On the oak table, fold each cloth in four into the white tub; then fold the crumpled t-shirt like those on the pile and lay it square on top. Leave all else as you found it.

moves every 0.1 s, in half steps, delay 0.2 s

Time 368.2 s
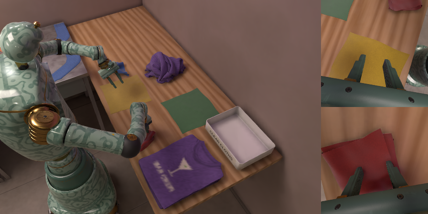C550 R465796448500600500571500571050e464713381 L432764515545584470421522443038e342727561

R471502468499504502500
R471502468500506500500
R471502468
R470502469499504502500
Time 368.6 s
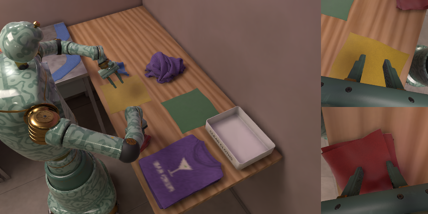C550 R460796442499600500573500569050e463711376 L432764515545584470421522443038e342727561

R473502472499504502500
R482502480
hold
hold
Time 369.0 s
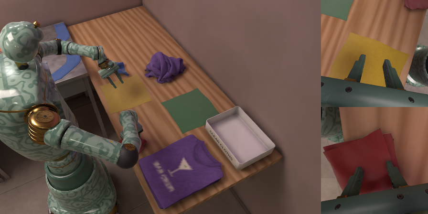C550 R454796436499600500575500566050e462711370 L432764515545584470421522443038e342727561

hold
R498482499501500496500
R496464499503500492500
R497452500504500491500
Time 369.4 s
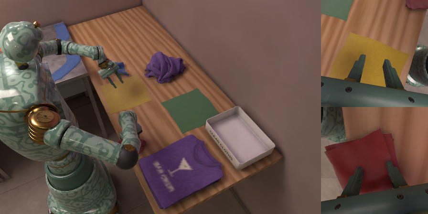C550 R453796435499600500575500566050e462711369 L432764515545584470421522443038e342727561

R497454500505500489500
R495470494510500485500
R491486489518498481500
R486492485520496478500
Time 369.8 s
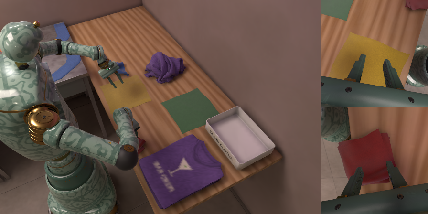C550 R452786435507600504575492566050e463707366 L432764515545584470421522443038e342727561

R486492485520496478500
R488492486520496478500
R488492486522496479500
R488492486522496479500
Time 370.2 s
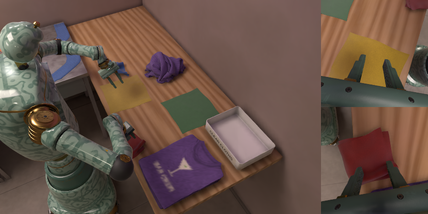C550 R450785432522596519571471564050e459709357 L432764515545584470421522443038e342727561

R488492486520498478500
R486490485520498478500
R486492485522496476500
R479500478523496474500
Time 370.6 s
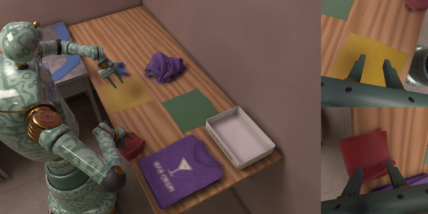C550 R447783429536587534563451560050e453711347 L432764515545584470421522443038e342727561

R472508470523498474503
R467512467524500476500
R466512469526500474500
R464512468526498474500e468520480
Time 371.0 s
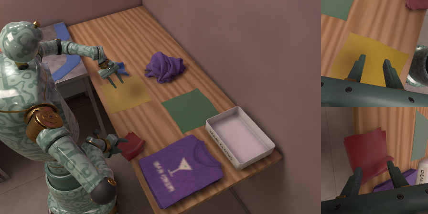C550 R442783424549573547552431551053e445714338 L432764515545584470421522443038e342727561

R465512470523498474500
R478520482519500479500
R491532496515500486500
R499538504511502488500
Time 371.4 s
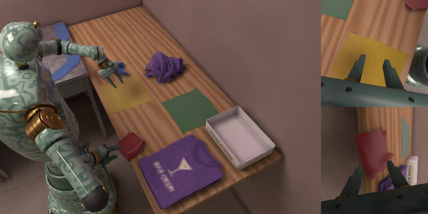C550 R436785418560556557540417539053e438719334 L432764515545584470421522443038e342727561

R501534506510502490500
R509522509
R517510514
R522504518
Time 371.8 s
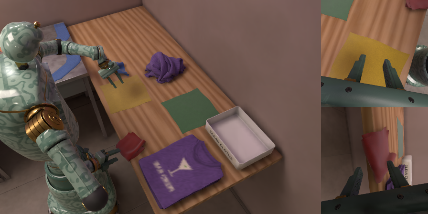C550 R435793418565544562532410530053e435727337 L432764515545584470421522443038e342727561

R522502518
R521502519
R521502519
R521502519
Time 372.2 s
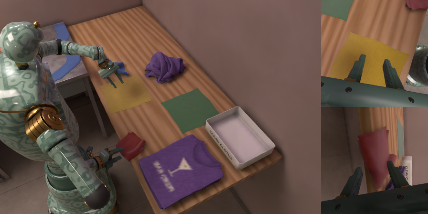C550 R440794422565544562532410530053e437728339 L432764515545584470421522443038e342727561

R519502515e512502514
R513500509e509500511
hold
hold
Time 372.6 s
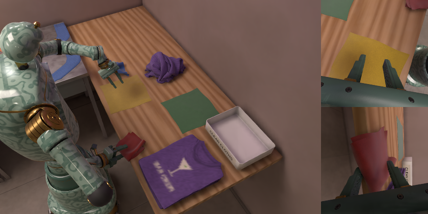C550 R444795425565544562532410530053e439728341 L432764515545584470421522443038e342728561

hold
hold
R496496499500500500477
R492494497500500500460
R492496497500500500464
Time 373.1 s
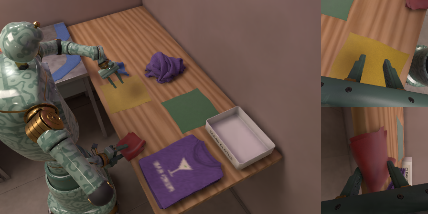C550 R444795426565544562532410530053e439728342 L432764515545584470421522443038e342727561

R494500498501500498483
R495504497
R493504495
hold
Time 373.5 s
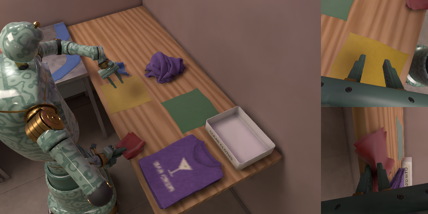C550 R443794425565544562532410530013e439728341 L432764514545584470421522443038e342727561

R498502499
hold
hold
R500498500
